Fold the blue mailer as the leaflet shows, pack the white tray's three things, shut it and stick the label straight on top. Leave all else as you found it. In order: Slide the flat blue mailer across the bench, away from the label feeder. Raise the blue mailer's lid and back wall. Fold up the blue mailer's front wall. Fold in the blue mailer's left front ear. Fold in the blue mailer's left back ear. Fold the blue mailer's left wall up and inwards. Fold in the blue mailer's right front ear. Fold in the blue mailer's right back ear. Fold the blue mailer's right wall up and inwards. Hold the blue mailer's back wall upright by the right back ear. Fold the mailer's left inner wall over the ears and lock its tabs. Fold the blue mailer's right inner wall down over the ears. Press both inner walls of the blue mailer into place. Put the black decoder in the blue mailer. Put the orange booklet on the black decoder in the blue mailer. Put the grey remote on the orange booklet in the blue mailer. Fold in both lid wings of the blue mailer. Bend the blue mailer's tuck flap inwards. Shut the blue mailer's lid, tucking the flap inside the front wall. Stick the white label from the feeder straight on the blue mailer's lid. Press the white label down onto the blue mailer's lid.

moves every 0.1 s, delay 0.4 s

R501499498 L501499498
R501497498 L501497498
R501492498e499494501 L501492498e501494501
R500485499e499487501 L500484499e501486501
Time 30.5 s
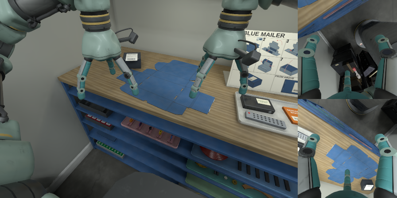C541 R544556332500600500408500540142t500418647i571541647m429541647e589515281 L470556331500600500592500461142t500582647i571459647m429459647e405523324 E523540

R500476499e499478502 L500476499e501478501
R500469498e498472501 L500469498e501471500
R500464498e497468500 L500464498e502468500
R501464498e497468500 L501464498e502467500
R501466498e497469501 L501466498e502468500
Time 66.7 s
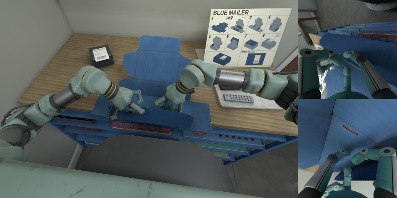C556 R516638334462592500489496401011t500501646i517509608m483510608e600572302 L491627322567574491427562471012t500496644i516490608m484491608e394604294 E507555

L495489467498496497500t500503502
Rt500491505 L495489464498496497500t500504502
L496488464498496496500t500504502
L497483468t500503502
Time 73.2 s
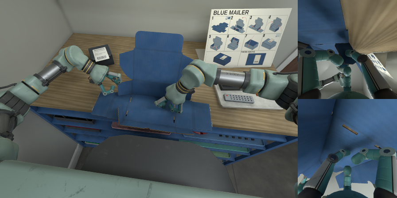C556 R516638333462592500489495401010t500501646i517509608m483510608e601571302 L463628353573568489477539589011t500502648i516490608m484491608e386589298 E507555

L542489500481466516500
L545492509486470517500t500498498
Rt500489505 L544497516491476516500
L541504522498482515500
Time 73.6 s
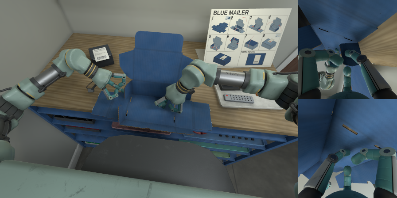C556 R516638333462592500489495401010t500501646i517509608m483510608e601571302 L469627348569572494448555566010t500500647i516490608m484491608e385590296 E507555

L534508522503487514500
L523506516
Lt500501501
hold
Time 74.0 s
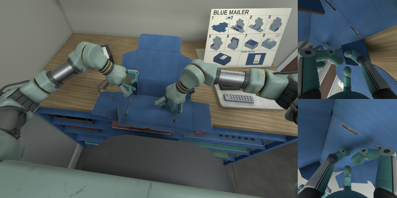C556 R516638333462592500489495401010t500500646i517509608m483510608e600571302 L483625351555584502421550536011t500498646i516490608m484491608e397590307 E507555

L499494498
Rt500490505 L490480492t500501501
L483468483499499502500t500501501
L483466471494499505500
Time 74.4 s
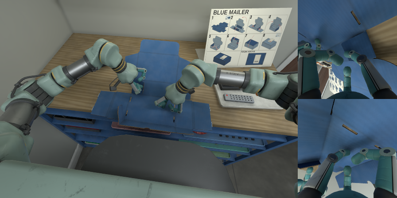C556 R516638333461592500489495401010t500500646i517509608m483510608e600571302 L488627356547588508415542532010t500499646i516490608m484491608e403589312 E507555

L486470461490498509500t500501500
L489475454486497511500
L491480458487497511500t500500499
Rt500491505 L494487470490498508500
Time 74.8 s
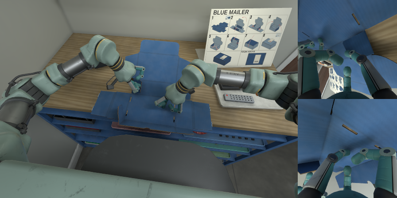C556 R516638333461592500489495401010t500500646i517509608m483510608e600571302 L484620352545589508414541531009t500500647i516490608m484491608e399585312 E507555

Lt500499500
hold
L501498497
hold
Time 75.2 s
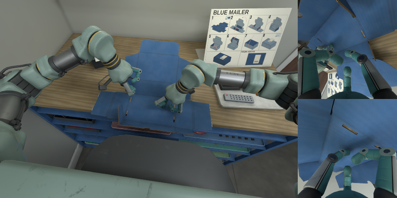C556 R516638333461592500489495401010t500500646i517509608m483510608e600571302 L481614339536593497409535523010t500500646i516490608m484491608e398579314 E507555

hold
hold
L474501495501499493500
L446503491502498486500
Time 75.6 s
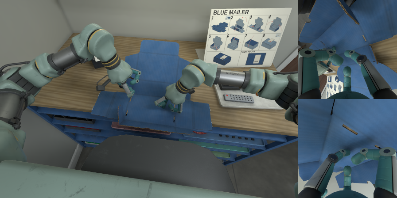C556 R516638333461592500489495401010t500501646i517509608m483510608e600571302 L480613337534594495409534522010t500500647i516490608m484491608e399578314 E507555

L422506487502496481500
L412506485503496478500
Rt500490505 L410506485503496477500
Rt500490505 L412509485503496477500
L418520485503495475500e451462420
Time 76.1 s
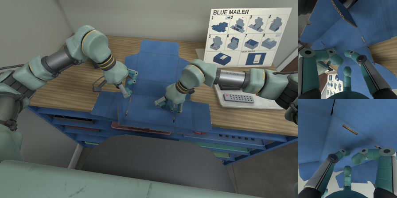C556 R515638333461592500489495401010t500501646i517509608m483510608e600571302 L472614336542591496412542521010t500500647i516490608m484491608e384581302 E507555

Rt500490505 L426533485502494474500
L435549487500494472500
L445561489499494471500
L472564491498496474500
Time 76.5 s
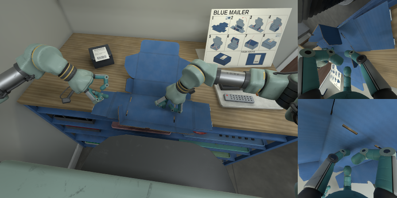C556 R516638333462592500489495401010t500500646i517509608m483510608e601571302 L446617332563578500424562519010t500500647i516490608m484491608e364575273 E507555

L501560494498498478500
L522543495499500485500
L529522496
L527494497
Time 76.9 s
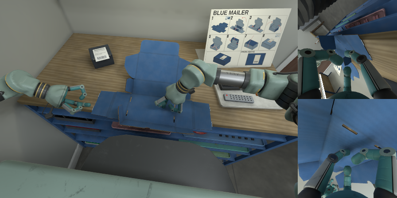C556 R516638334462592500489495401010t500500647i517509608m483510608e601571302 L428629328581559503441579516010t500500647i516490608m484491608e359572263 E507555

L521470499
L518454501t500501500
L519449503
L527450503
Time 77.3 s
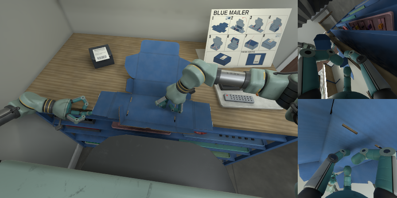C556 R517638334462592500489495401010t500500646i517509608m483510608e601571302 L431644327591541503459590513010t500499646i516490608m484491608e365588263 E507555

L534453503
L542462502
L548473501t500498499
L554489501m499501501
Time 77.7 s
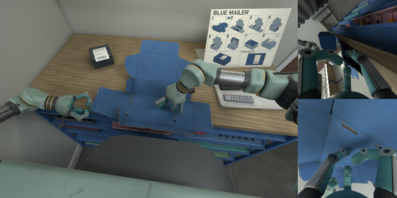C556 R516638334462592500489495401010t500500646i517509608m483510608e601571302 L436633327591542503458590514010t500501647i516490608m484491608e363582263 E507555

L559504500m499502502
L559511501m500502501
L556513499m500501500
L556514497
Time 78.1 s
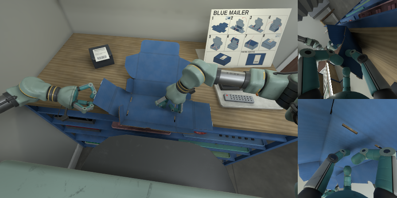C556 R517638334462593500489495401010t500500647i517509608m483510608e601571302 L448620329591542504458590514011t500501647i516490608m484488607e363581267 E507555

L555515495t500505504
L543509496t500505503m500499500
L526505497t500505504
L513501498t500506504
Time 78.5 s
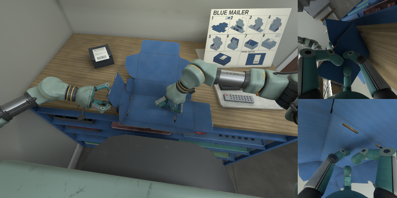C556 R516638334462592500489495401010t500500646i517509608m483510608e601571302 L465623329591541503459590514013t500495643i516490608m483491608e370591273 E507555

L504500499t500505503
L488496501
L472493504t500505502
L456490506
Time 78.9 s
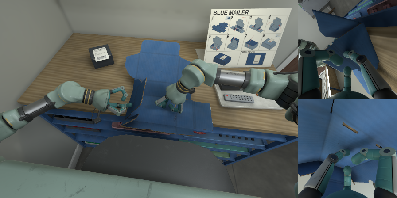C556 R516638334462592500489495401010t500500646i517509608m483510608e601571302 L477626328591541503459590514011t500498646i516490608m483490608e374596276 E507555

L449488507
L447483507t500501501
L448479507t500499500e482475486
L450474507t500497499
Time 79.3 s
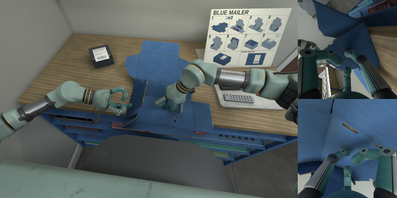C556 R516638334462592500489495401010t500500646i517509608m483510608e601571302 L475625328591541503459590514010t500500647i516490608m483490608e373594275 E507555

L452471506t500497498
L454467506
L457466506
L469473504500500500500
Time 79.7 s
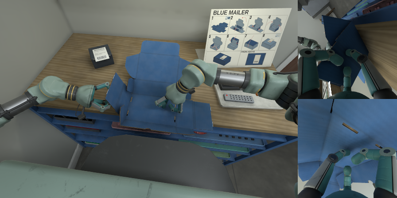C556 R516638334462592500489495401010t500500646i517509608m483510608e601571302 L459621330591541504458590514012t500503649i516490608m483490608e367586271 E507555

hold
hold
L498496500
hold
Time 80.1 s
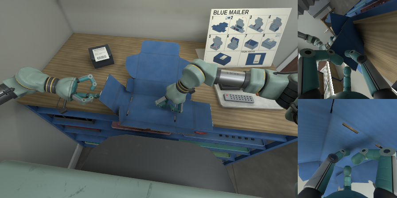C556 R516638334462592500489495401010t500500646i517509608m483510608e601571302 L444612333591541504458590514010t500500647i516490608m483490608e362576267 E507555

hold
R505481496499504500500 L504487501509506513500
R511458494497510501500 L508475503517513525500
R519441488493523504500t500492503 L514467505524518536500
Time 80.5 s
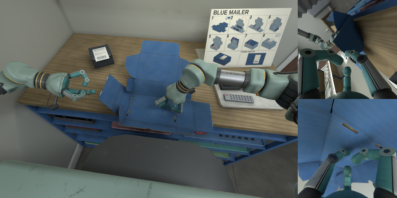C556 R516638334462592500489495401010t500500646i517509608m483510608e601571302 L440608333591541504459590514010t500500647i516490608m483490608e360573266 E507555

R527438480488535506500t500505498 L522467504526520540500
R532443472484544508500t500508496 L543474504521521540500
R535449468482548509500t500508496 L565481504515520538500
R537462464480548510500e545495455 L583488504509520537500
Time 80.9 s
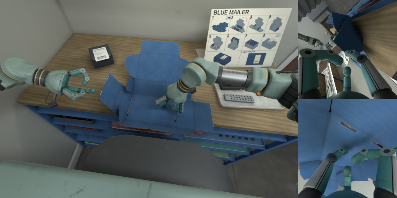C556 R518631332462592500483493402015t500491651i517509608m483510608e605567300 L441605333585553501448582525010t500500647i516490608m483490608e361570270 E507555

R539477461477548511500t500502499 L590495504507518535500
R541492456475547511500 L588511502506517531500
R542503452473546512500 L581529499506515526500
R541511450473545512500 L568549496506513519500
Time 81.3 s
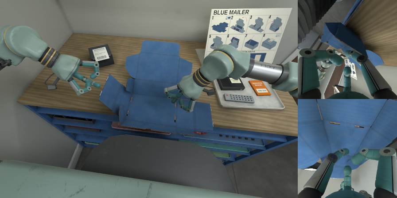C556 R527614325455589505444476421011t500499647i517509608m483510608e618563290 L453599335556583498431548554010t500500647i516490608m483490608e374571294 E507555

R539517448474543512500 L554565496505510513500
R536530446479537511500 L535577496504507508500
R530543446484530510500 L518583498
R507555459489520507500 L507573498501502501500
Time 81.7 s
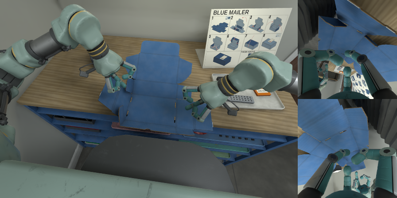C556 R539612312448585507419453466010t500500647i517509608m483510608e631567269 L479604335527596496431522568010t500500647i516490608m483490608e402568319 E507555

R483557477494512504500e496528491 L501557499
R468538498e486533522 L500535499
R467514514e484525535
R478493526502499497500 L499507500
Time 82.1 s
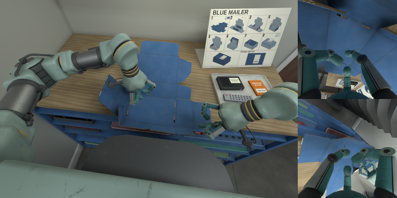C556 R549622296441580510421440510010t500500647i517509608m483510608e639569246 L489628335517599497434513574010t500500647i516490608m483490608e411580321 E507555

R489482532503498493500
R495480537505496489500
R495481539505496488500 Lt500504503
R488484539501495493500 Lt500505503
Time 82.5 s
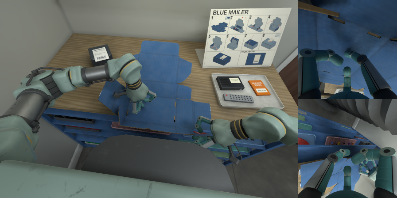C556 R542633296440579512423439518010t500500647i517509608m483510608e636576253 L490638335517598498435513574012t500498645i516490608m483490608e412585319 E507555

R479486535496495500500 Lt500505504
R470488526491495505500 Lt500506504
R463490516488496507500t500502499 Lt500507505
R459493503489496503500 Lt500508505
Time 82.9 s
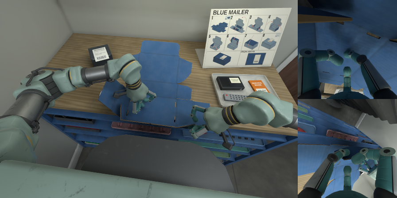C556 R540627307447584513417446513010t500499647i517509608m483510608e631575266 L490638336517598498435513574012t500497644i516490608m483490608e412585319 E507555

R457497493490497499500e469504539 Lt500509505
R459503483492498493500 L500503497t500510506
R463506478494499490500t500503499 Lt500510506
R474506481 Lt500511506
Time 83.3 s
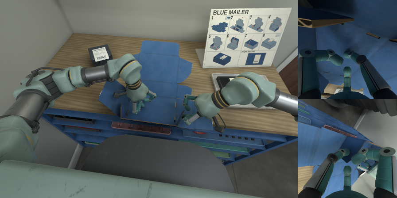C556 R531624315444583503418444514011t500499647i517509608m483510608e623577278 L490638335517598498435513574012t500496645i516490608m483490608e412585319 E507555

hold
Lt500512506
R500498498500499499500 Lt500513506
R508485505t500499500
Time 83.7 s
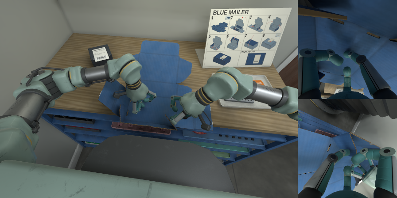C556 R519625310449586494415451516010t500501646i517509608m483510608e614578289 L490638335517598498435513575012t500497645i516490608m483490608e412585319 E507555

R518470512501498501500 Lt500513506
R532451518509494506500t500498500 Lt500513506
R545443521518487512500 Lt500514506
R554456527526478514500e546472453 Lt500514507
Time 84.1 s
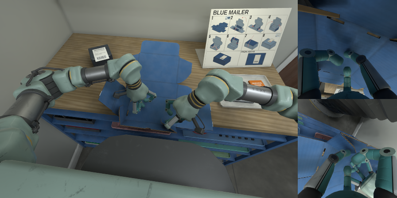C556 R517626308452587493413453516011t500502646i517509608m483510608e612578290 L490638335518598498435513575012t500498646i516490608m483490608e412585319 E507555

R560478533529472513500
R561499538530470511500 Lt500514507
R561511541530469510500 Lt500514507
R559519543530469508500
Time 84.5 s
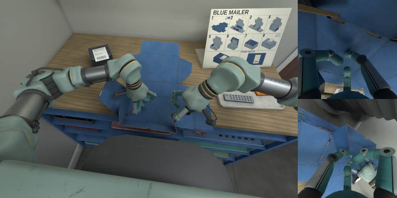C556 R525615313448585497415448508010t500500646i517509608m483510608e619571286 L490638335518598498435514575011t500498645i516490608m483490608e412585319 E507555

R555529550529468505500
R548539557529468501500 Lt500515507
R535550563526469495500
R519556565523471491500
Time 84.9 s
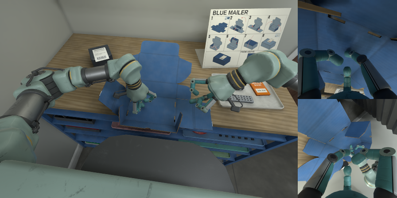C556 R543611324437577504426441467010t500500646i517509608m483510608e630567273 L490638335518598498435513575010t500499646i516490608m483490608e412585319 E507555

R493553560518476489500
R470544549514482489500
R460523527510489494500 Lt500516507
R463503505507494499500
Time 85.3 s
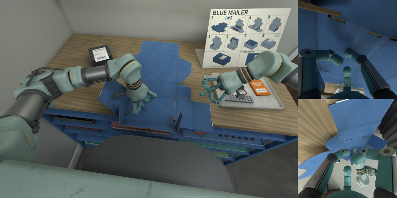C556 R560623344433574504448457426010t500500646i517509608m483510608e624573279 L490638335517598498435513575010t500499646i516490608m483490608e412585319 E507555

R476488484505497505500
R486481471504499509500
R492480463502503511500 Lt500517508
R493482460498507511500t500501500
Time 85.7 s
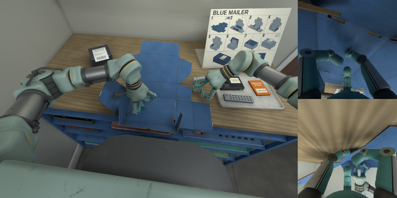C556 R553636357439579502461472412010t500500646i517509608m483510608e613577290 L490638335518598497435514575011t500499646i516490608m483490608e412585319 E507555

R489485461491516510500
R486489464484523508500 Lt500517507
R482492471478528506500t500503499
R480493478475530503500t500503499
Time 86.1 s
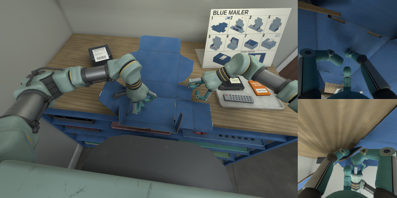C556 R548631349433574506463473411011t500498647i517509608m483510608e620579282 L490638335518598498435514575010t500499646i516490608m483490608e412585319 E507555

R474491487474532501500t500503499
R468490494474533499500
R463489503476533495500
R461490512478532491500
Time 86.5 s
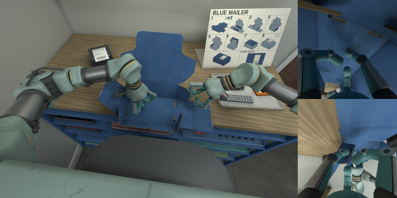C556 R544628339429569511446456428010t500499647i517509608m483510608e625580274 L490638335518598497435514575010t500500646i516490608m483490608e412585319 E507555

R462493521482528488500
R465497527488523487500 Lt500516507
R469503531494517486500
R474508531499512486500e460488541
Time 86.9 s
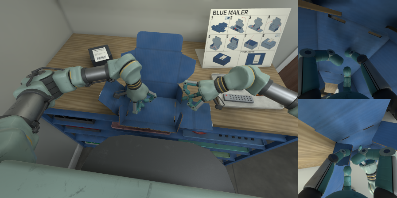C556 R535626338435574515426443464010t500501647i517509608m483510608e621578280 L490638335518598497435514575010t500500646i516490608m483490608e412585319 E507555

R482507524501508489500t500499500e470491529
hold
hold
R500497500
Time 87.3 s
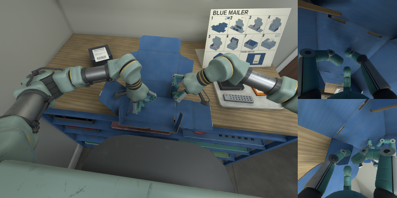C556 R525626346450584518414451490011t500501646i517509608m483510608e609575294 L490638335518598497435514575010t500500646i516490608m483490608e412585319 E507555

R506484492t500499500
R510470482500500499500
R509466470495501497500
R503469460489502495500
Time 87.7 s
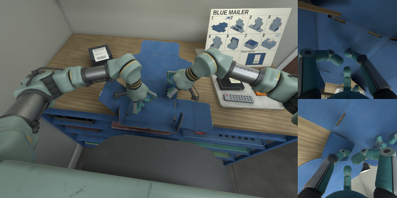C556 R522627351457588522410458494010t500501646i517509608m483510608e605573298 L491638335518598497435514575010t500500646i516490608m483490608e412585319 E507555

R499475454484503493500 Lt500516507
R496478455483503493500
R496484466487502494500
hold
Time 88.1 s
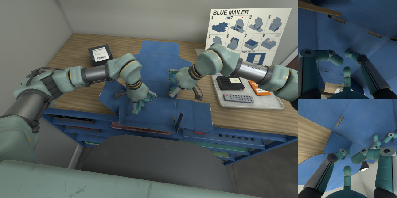C556 R525621347458588521409458494010t500500646i517509608m483510608e609569297 L490638335518598497435514575010t500500646i516490608m483490608e412585319 E507555

hold
R500498496
hold
hold
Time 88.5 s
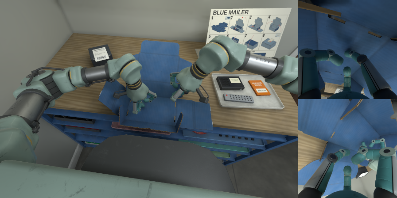C556 R524614333465593508407464504010t500500646i517509608m483510608e608563298 L490638335518598498435514575010t500500646i516490608m483490608e412585319 E507555

R524501488503501507500
R549503477505502513500e558514440
R571506467508503518500e577518408 Lt500516507
R580506461509504521500e576512389
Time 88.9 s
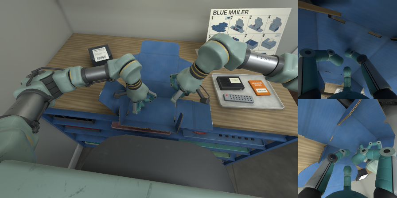C556 R524613331466594505406466505010t500500646i517509608m483510608e608562299 L490638335518598497435514575010t500500646i516490608m483490608e412585319 E507555

R582507460510504521500e566503380
R580509461510504522500
R571518465509504522500 Lt500515507
R562528469508505523500
